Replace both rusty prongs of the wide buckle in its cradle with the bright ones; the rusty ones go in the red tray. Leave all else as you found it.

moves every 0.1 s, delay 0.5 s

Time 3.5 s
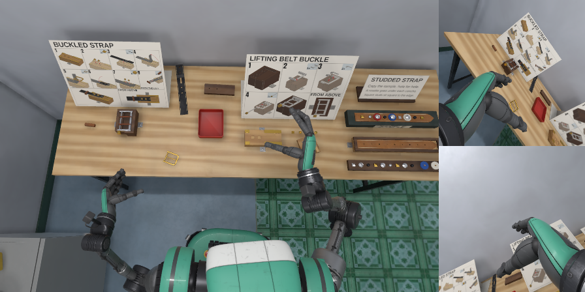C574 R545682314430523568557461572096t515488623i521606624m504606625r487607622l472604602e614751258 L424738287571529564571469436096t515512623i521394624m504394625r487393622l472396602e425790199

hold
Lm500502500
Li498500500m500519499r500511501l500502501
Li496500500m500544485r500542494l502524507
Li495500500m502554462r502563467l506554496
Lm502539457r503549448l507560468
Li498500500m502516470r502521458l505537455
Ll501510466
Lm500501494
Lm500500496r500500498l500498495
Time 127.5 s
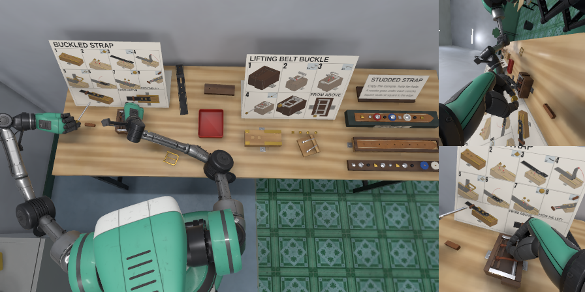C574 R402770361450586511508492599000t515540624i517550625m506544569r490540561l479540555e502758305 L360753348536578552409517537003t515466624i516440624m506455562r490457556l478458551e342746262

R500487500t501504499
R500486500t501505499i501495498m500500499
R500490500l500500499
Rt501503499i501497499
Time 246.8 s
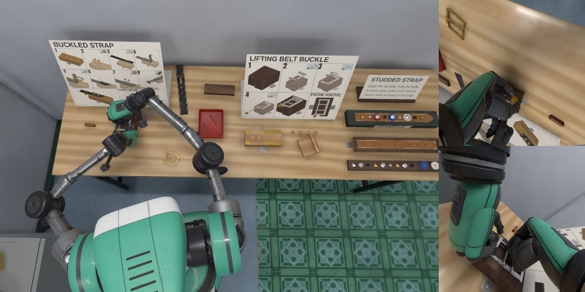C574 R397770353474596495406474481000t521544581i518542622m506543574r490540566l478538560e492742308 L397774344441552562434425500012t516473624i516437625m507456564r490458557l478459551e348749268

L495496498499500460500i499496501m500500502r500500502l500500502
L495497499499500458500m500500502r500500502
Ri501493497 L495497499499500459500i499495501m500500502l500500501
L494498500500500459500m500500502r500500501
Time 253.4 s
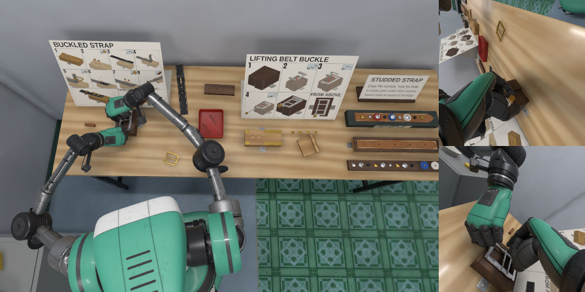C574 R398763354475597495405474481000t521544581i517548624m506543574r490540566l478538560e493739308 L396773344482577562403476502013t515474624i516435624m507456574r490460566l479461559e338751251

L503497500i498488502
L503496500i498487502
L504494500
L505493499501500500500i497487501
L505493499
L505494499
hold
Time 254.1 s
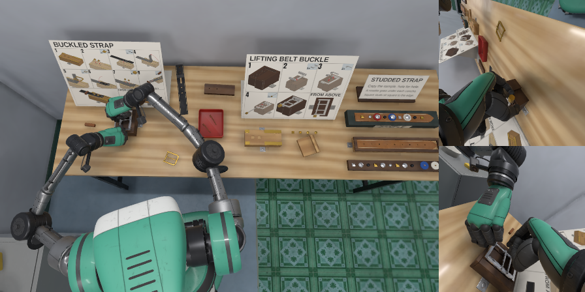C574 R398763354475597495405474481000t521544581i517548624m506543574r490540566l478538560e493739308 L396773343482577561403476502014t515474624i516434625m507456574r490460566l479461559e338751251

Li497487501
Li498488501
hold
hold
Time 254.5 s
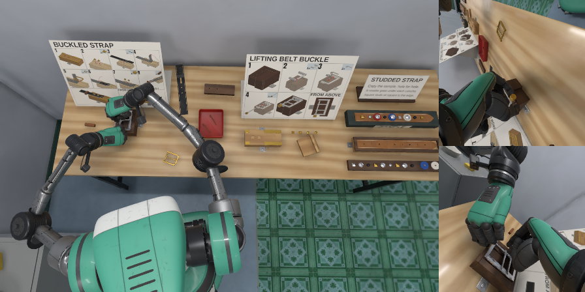C574 R398763354475597495405474481000t521544581i517548624m506543574r490540566l478538560e493739308 L396771343481576562403475501015t515474624i515433625m507456574r490460566l479461559e338751251

Li498489501
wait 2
L503502501t500497501i500502501
L504502501i500504500
Lt500496500i500505500
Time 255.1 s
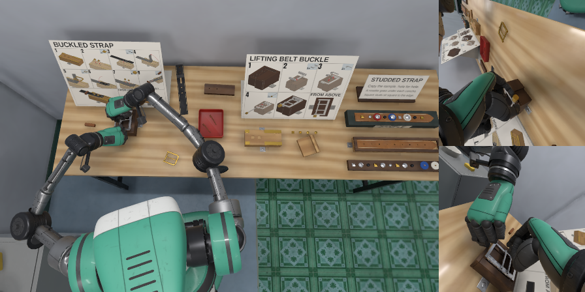C574 R398763354475597495405474481000t521544581i517548624m506543574r490540566l478538560e493739308 L396771343482576562403476501015t515475624i515431625m507456574r490460566l479461559e338751251

Lt500494500i500504500
L500501501t501494499i501505499
Lt502479493i503520493m500500498r500500498l500500498
Lt504466484i506532483m500500497r500500497
Lt503474489i505524489m500500497l501500497
Lt502482493i503517493m500500497r500500497
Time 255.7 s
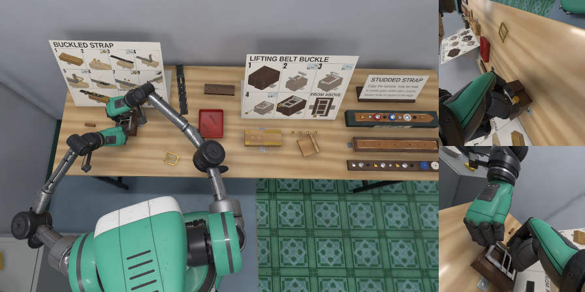C574 R398763354475597495405474481000t521544581i517548624m506543574r490540566l478538560e493739308 L397771343482576562403476502008t515470624i515438625m507456574r490460566l479461559e338751252

Lm500500497r500500497l501499498
Lt502486495i503513495m500500497l500500498
L499500500t502488496i502511496m500500497r499500497l500500498
Li502510496m500500497l500500498
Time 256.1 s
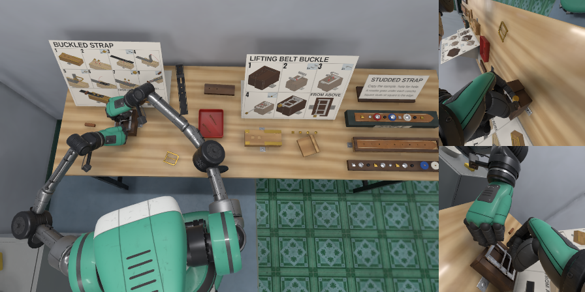C574 R398763354475597495405474481000t521544581i517548624m506543574r490540566l478538560e493739308 L397771344482576562403476501001t515466624i516442624m507456571r491460563l479460556e338751252

L498500500t501489497m500500497r500499497l500499498
L498500500t502487496i502513495m500500497l500499498
L498501500t502482494i502518493
Lt503480492i503520492m500499498r499499499l500499499
L500501500t503479492
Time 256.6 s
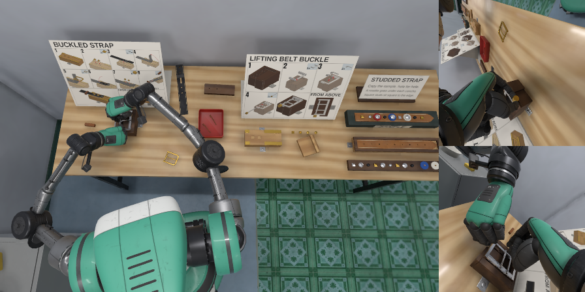C574 R398763354475597495405474481000t521544581i517548624m506543574r490540566l478538560e493739308 L397771344482576562403476502002t515466623i516441625m507456566r490460559l479460554e338751252

Lt503480493r500499499
Lt502482494i501518493r500498499
Lt502483494i501516493
Lt502486495i502514495
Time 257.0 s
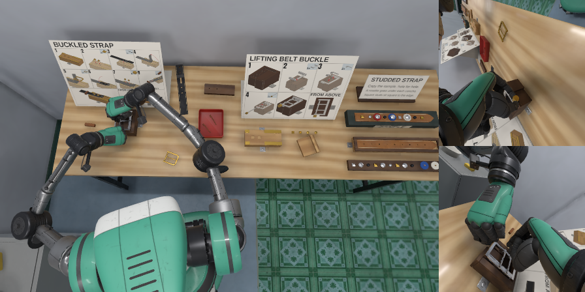C574 R398763354475597495405474481000t521544581i517548624m506543574r490540566l478538560e493739308 L397771344482576562403476502002t515466624i516442624m507456564r490459557l478459552e338751251

Lt502488496i502511496
Lt502490497i501509497
hold
hold
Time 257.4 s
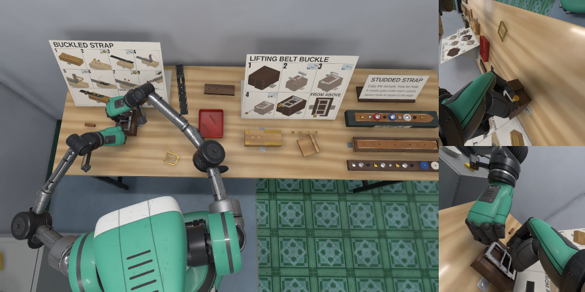C574 R398763354475597495405474481000t521544581i517548624m506543574r490540566l478538560e493739308 L397772344482576562403476501002t515466624i516442625m507455563r490457556l478458551e338751251

hold
L499500500t502489497
Li502510497
L499499500t503488496
Lt503489497
Lt502491497i501509497
Lt502492498
L500500500500500502500t502493498i501508497
L501500500500500506500
L501500500500500508500t502493498i501507498
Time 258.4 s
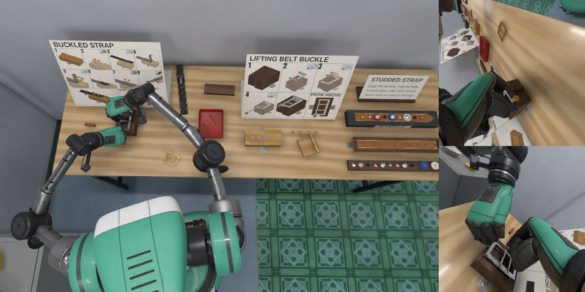C574 R398763354475597495405474481000t521544581i517548624m506543574r490540566l478538560e493739308 L396771344482576562403476502003t515466624i516441625m507455563r490457556l478458551e338751251

L501500500500499509500t502490497i501511497
L501501500500499509500t502486495i502514495
L501501500500500509500t502487496
L501500500500500507500t502489497i502511496
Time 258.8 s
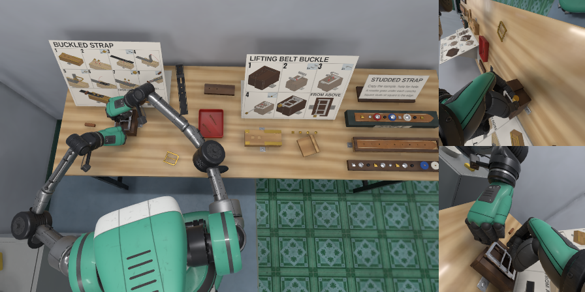C574 R398763354475597495405474481000t521544581i517548624m506543574r490540566l478538560e493739308 L396771344479576562404472502003t515466624i516441625m507455563r490457556l478458551e338751252

L500500500t502490497i501510497
Lt502491497i501509497
hold
Lt502493498i501508498
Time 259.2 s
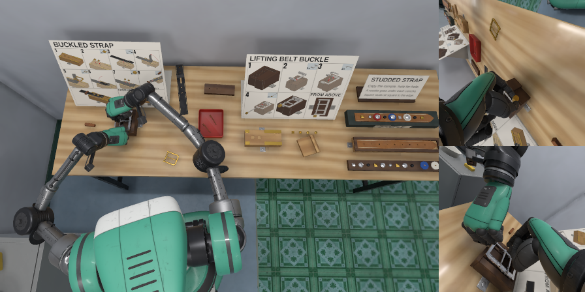C574 R398763354475597495405474481000t521544581i517548624m506543574r490540566l478538560e493739308 L397772344470572562408461501003t515466624i516441625m507455563r490457556l478458551e340750256

hold
Lt502492498i501509497
Lt502493498i501508497
Lt502495499i501506498
L499500500500500499500i501505499m500500501r500500501
L499498500500500496500t502492498i502508498
L498498501500500495500i501509497
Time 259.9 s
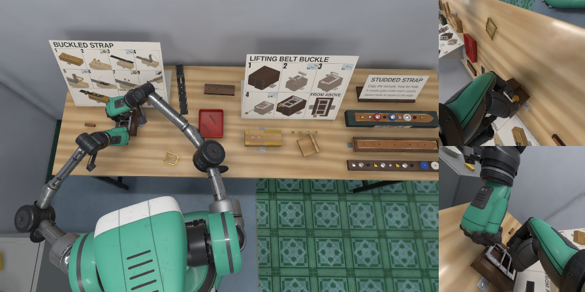C574 R398763354475597495405474481000t521544581i517548624m506543574r490540566l478538560e493739308 L397771344468571562409458501003t515467624i516441625m507455563r490457556l478458551e340750257

Lt502494498i501507497r500500499
L499499500t501496499i500505498
Lt501497499m500500501r500501501l500500501
Lt501493498i501510497l501501501
R501501502500504500500 Lt502487496i503516495
R502503506500512500500 Lt502485495i503518494
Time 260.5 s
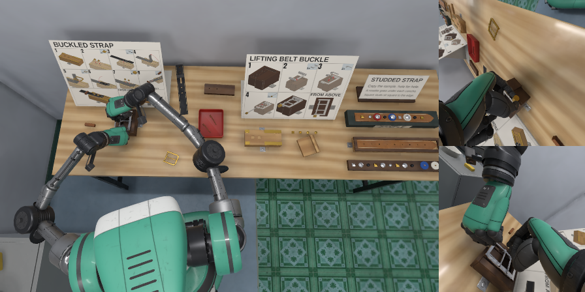C574 R398763354475597495405474481000t521544581i517548624m506543574r490540566l478538560e493739308 L397771344471573562407462501003t516466624i516441625m507455563r490457557l478458551e340750256

R504505509500518500500 Lm500500499r500499499l500499499
R504505510500520500500 Lt502489497i502513495
R503506508500517500500 Lt501493498i501509497r500499498
R501507506500513500500e514501501 Lt501495499i501507498
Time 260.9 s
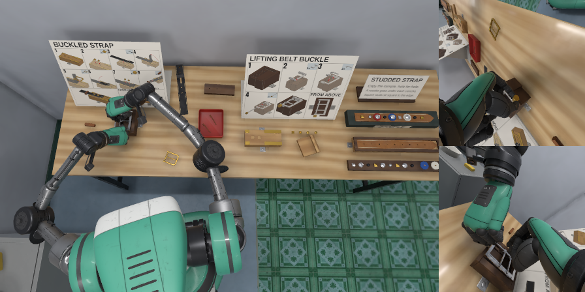C574 R398763354475597495405474481000t521544581i517548624m506543574r490540566l478538560e494739309 L397771344471573562407462501003t516466624i516440625m507455564r490458557l478459552e340750256

R501508504500508500500 Lt501497499i501505498r499500500
R501509502501504500500 Lt500498500i500504499m499501502r500501502l500501501
R500509500 Lt500499500i500503499m499501503r500501503l501501502
R499509499 Lm500501504r500501503l501501503
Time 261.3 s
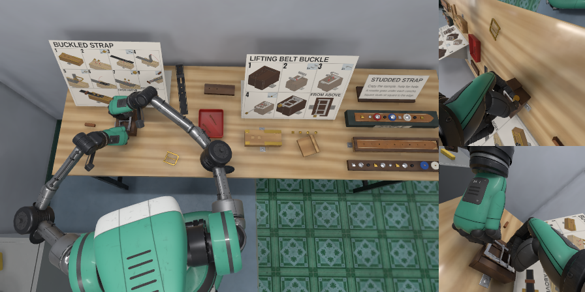C574 R400765358474597501403474505000t521544581i517548625m506543574r490540566l478538560e502742310 L397771344471573562407462501002t516465624i516441625m507455563r490457557l478458551e340750256

R499506499 Lt500500499i500503499m500500504r500501503l501501503
R500504497 Li500502500r500501503l500501503
R500501496 Lm500500503
R500500497 Lt500495499i501506498r500501502
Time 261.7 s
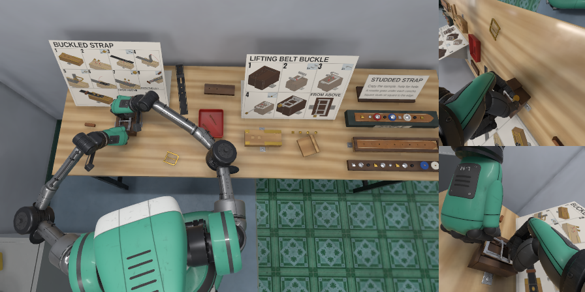C574 R400769359475597504404474515000t521544581i517548625m506543574r490540566l478538560e504743310 L397771344471573562407462501003t516466624i516440625m506456564r490457557l478459552e340750256

R500500497 Lt501491498i502510497m500500499r500500499l500500499
R500500496 Lt501489497i502512496m500500497r500500497l501499498
R500500495i500499500 Li502512496
R499499496 Lt501491498i502511497m500500497r500499497l501499498
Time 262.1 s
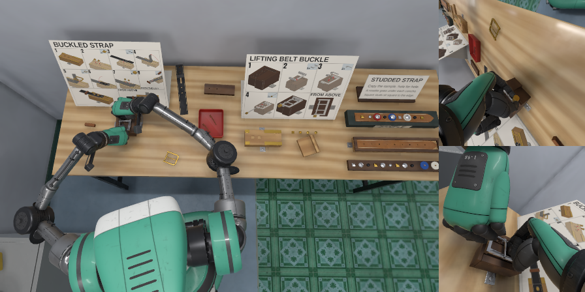C574 R400771358475597504404474515000t521544581i517548625m506543574r490540566l478538560e505744310 L397771344471573562407462501004t515467624i515439626m506456569r490459562l478460556e340750256

R499500496 Lt500493498i501509497m500500497r500499497l500499498
R499500495 Lt501494498i501508497m500500497l500500498
R499499495 Lt500496499i500505498m500499498r499499498l500499499
R498497497 Lt500498499i500504499m500499500r500499500
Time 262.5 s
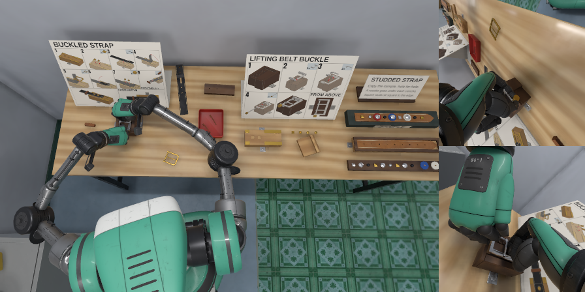C574 R400771357475597504404474515000t521544581i517548625m506543574r490540566l478538560e506744310 L397771344471573562407462501001t515465623i516441625m507456568r490459560l479460554e340750256

R498492499 Lt500495499i501506499m500500501r500500501l500500501
R499486499 Lt501492498i502509498
R499485498 Lm500500499r500500499l500500499
Lt501495499i501507498
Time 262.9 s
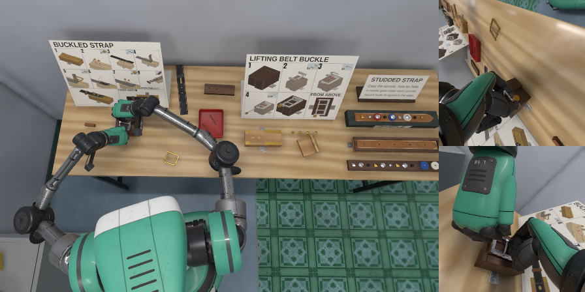C574 R400771356475597505405474515000t521544581i517548625m506543574r490540566l478538560e507744310 L397771344471573562407462501002t516465624i516441625m507456564r490458557l479459552e340750256

Ri500501500 Lt500497499i500505498r500499499
R500499501 Lt500498499i500504498m500500501r500500501l501501501
Lt500499500i500503499m500500503r500501503l501501502
Ri500502501 Lt501499500i500502500m500501504r500501503l501501503
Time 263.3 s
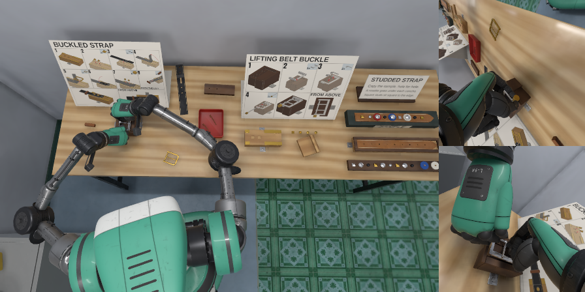C574 R400766356475597504404474514000t521544581i517546624m506543574r490540566l478538560e506742310 L397771344471573562407462501001t515465624i516440626m507456565r490458557l478459552e340750256

Ri500502501 Lt501495499i501506499r500501503
R499501503 Lt501493498i501509497m499500500r499500500l500500501
R499502509i499502500 Lt501495499i501507498m500499498r499499498l500499499
R499504510 Lt501497499i501504499
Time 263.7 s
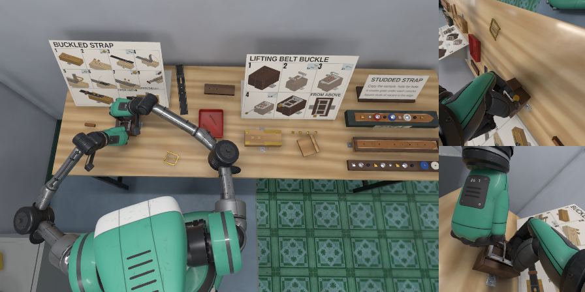C574 R400766356475597504404474514000t521543581i518545623m506543574r490540566l478538560e506742310 L397771344471573562407462501003t515465624i516440625m507456565r490458558l479459552e340750256

R499506506 Lt501498499i500503499m500500501r501500500
R499508502i500502501 Lt501499499i500502499r500501502l500501501
R500508500i500502501 Lt501500500m500501503l501501502
R500507500 Lt501498500i501504499r500501502
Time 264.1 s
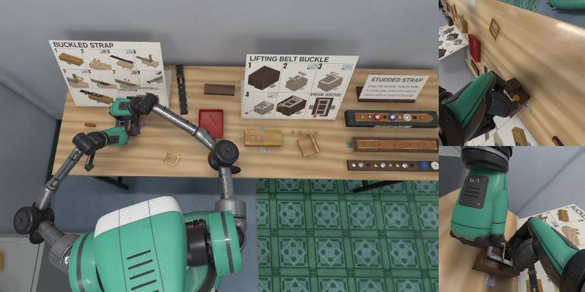C574 R400766357475597504404474514000t521544581i518547624m506543574r490540566l478538560e505742310 L397771344471573562407462501001t515465624i516440625m506456567r490459560l479459554e340750256

R500505499 Lt501493499i501508498r500500501
R500503497 Lt502487496i502514496m500499499r500499499l500500499
R500501496 Li502514495m500500497r500499497l500500498
R500500497 Lt501492497i501510497
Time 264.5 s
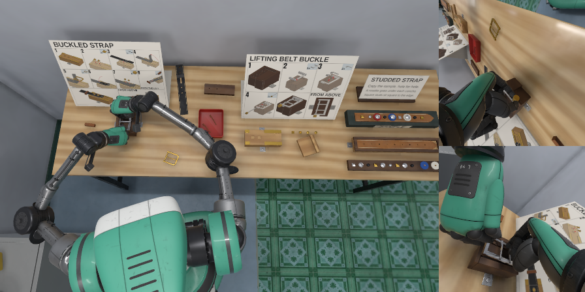C574 R400769359475597504404474514000t521543581i518546624m506543574r490540566l478538560e503743310 L397771344471573562407462501003t515466624i516440625m506456567r490459560l478459554e340750256

R500500497 Lt501495498i501507498m500500497r500499497l500499498
Lt501497499i501504499
Lt501498499i500503499m500499499r499500500
Lt501498500i500502500m500500502r500501502l501501501
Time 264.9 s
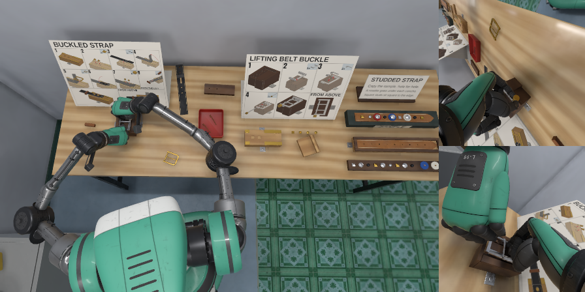C574 R400771358475597504404474514000t521544581i518547624m506543574r490540566l478538560e504744309 L397771344471573562407462501001t515464624i516441625m507456568r490458560l479460554e340750256

Ri499501500 Lt501499500m500500503r500501503l501501502
Lt501497499i501504499
Li500503499l500500502
Lt501499500i500502499m499500501r500500501
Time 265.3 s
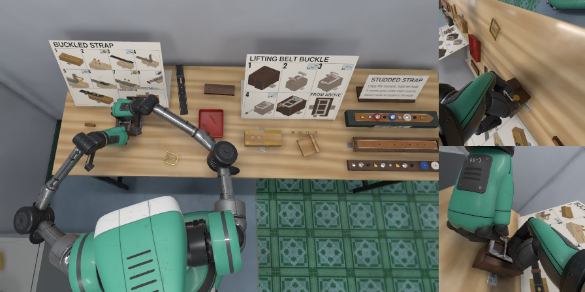C574 R400771358475597504404474514000t521544581i518548624m506543574r490540566l478538560e505745309 L397771344471573562407462501002t515465624i516440625m507456565r490458557l478459552e340750256

Lm499500502r500500501
Ri499503501 Lt501498500i501503499
R500499501 Lt501496499i501504499m500501500
R499498503i499503501 Lt501497499m500500499r500500499
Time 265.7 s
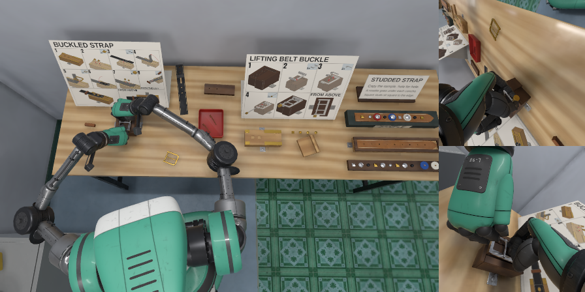C574 R400771358475597504404474514000t521544581i517546624m506543574r490540566l478538560e505745309 L397771344471573562407462501002t515465624i516440626m507456567r490459560l479460554e340750256

R498495504500499500500 Li500504499
R497492502500498500500i500499500
R495492501500494500500 Lt501496499i501505499m500500499l500500499
R492496502500488500500 Lt501495499i501506498m500500498r500500499
R490500502500485500500 Lr500499498l500500498
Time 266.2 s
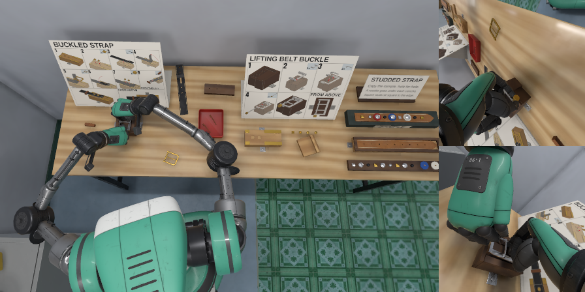C574 R400770358475597504404474515000t521544581i517549625m506543574r490540566l478538560e504744309 L397771344471573562407462501002t516465624i516440625m506456569r490459561l478460555e340750256

R490502501500485500500e470488495 Li500505499
R494503500500489500500e478488496 Lt500496499i500504499
R498504500e490493498 Lt501496499l501500500
R500504500e499498499 Lt501498499i501504499r500500501l501500501
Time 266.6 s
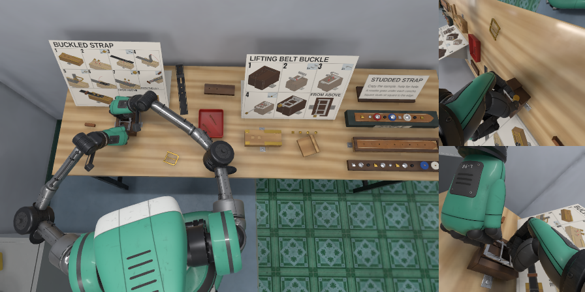C574 R397768359474597501403474503000t521544581i517548625m506543574r490540566l478538560e499742309 L397771344471573562407462501002t516465624i516440625m506456567r490459560l478460554e340750256

R500503500 Li501503499m500500501r500501502
Lt500499500m500500502r500501502l500500502
Li500503499m500500503r500501502
Lt501494499i501507498m500500501r500500501
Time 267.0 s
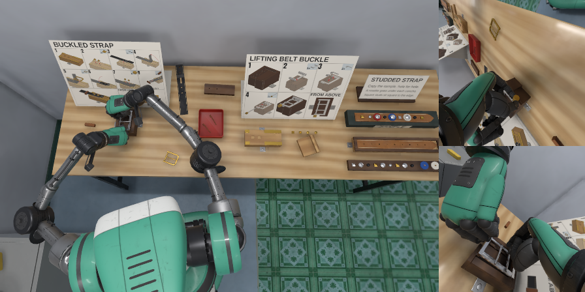C574 R395769359474597498404474491000t521544581i517548625m506543574r490540566l478538560e489738308 L397771344471573562407462501002t515465624i516440625m506456566r490458558l479460553e340750256

Lt501492498i501509498m500500498r500499498l500500498
Lt501494498i501507498m500500497
Lt501496499i501505499m500500497r500499497l500499498
Lt500497499i500504499m500500499r500500499
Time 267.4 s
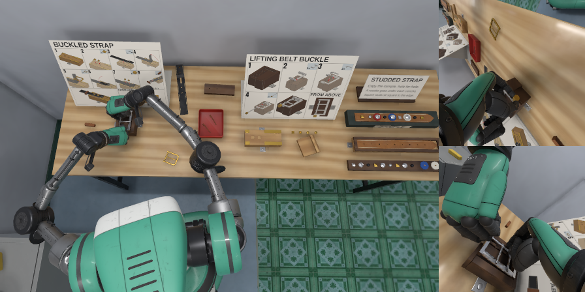C574 R395770359474597498404474491000t521544581i517548625m506543574r490540566l478538560e489738307 L397771344471573562407462501003t515466624i516440625m506456569r490459561l478460555e340750256

R500501499 Lt500499499i500503499m500500501r500501501l501500501
R500502499 Lt500499500i500502500m500500503r500501503l501501502
R501502498 Lm500500503l501501503
R500501497 Lt500499500m500500503r500500503
R500501497 Li500502499m500500503l500500502
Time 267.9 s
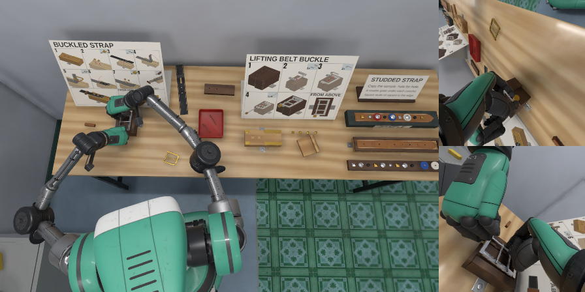C574 R395770359474597498404474491000t521544581i517548625m506543574r490540566l478538560e490738307 L397771344471573562407462501002t516465624i516440626m506456566r490458558l478459553e340750256

R500500498 Lt501500500r500501502
R500500498 Lm500500502
R500499497 Ll500501501
R500500497i500499500 Lt499500500i500502500
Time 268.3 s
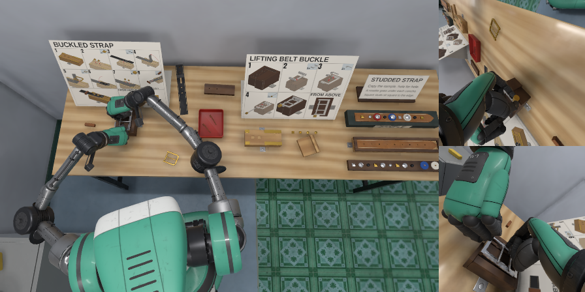C574 R395771358474597498404474491000t521544581i517548625m506543574r490540566l478538560e491739308 L397771344471573562407462501003t515466624i515440626m506456569r490459562l479460556e340750256

R500500497 Lr500500501
Lm500500501
R500500499
Ll500500501
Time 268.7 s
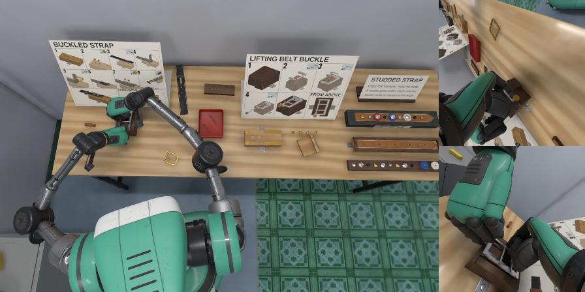C574 R395771357474597498404474491000t521544581i517548625m506543574r490540566l478538560e492740308 L397771344471573562407462501003t516466624i515439626m506456572r490460563l479460557e340750256

Ri500501500
hold
hold
R500500499
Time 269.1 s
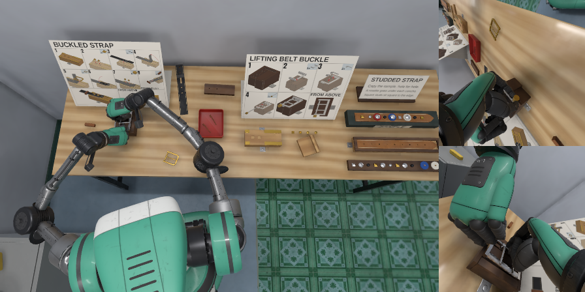C574 R395771357474597498404474491000t521544581i517547624m506543574r490540566l478538560e493740308 L397771344471573562407462501003t515466624i515440626m507456572r490460564l479461558e340750256

R500500498
R500500498
R499500498i499503501
hold
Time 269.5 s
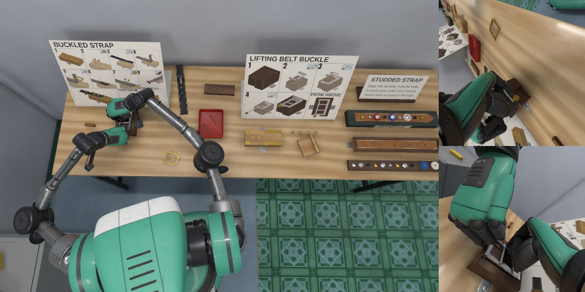C574 R395771357474597498404474491000t521543581i518545624m506543574r490540566l478538560e493740308 L397771344471573562407462501003t515466624i515440626m507456573r490460564l478461558e340750256

R500500499i499504501
Ri499504501
hold
Ri499504501
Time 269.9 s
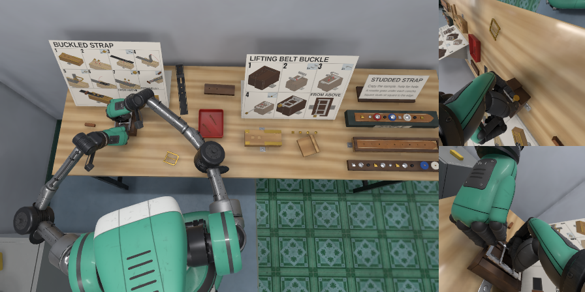C574 R395771356474597498404474491000t521543581i518546624m506543574r490540566l478538560e493740308 L397771344471573562407462501003t515466624i515440626m507456573r490460564l478461558e340750256

Ri499505501
hold
hold
R500500499
Ri499505501
R500500498
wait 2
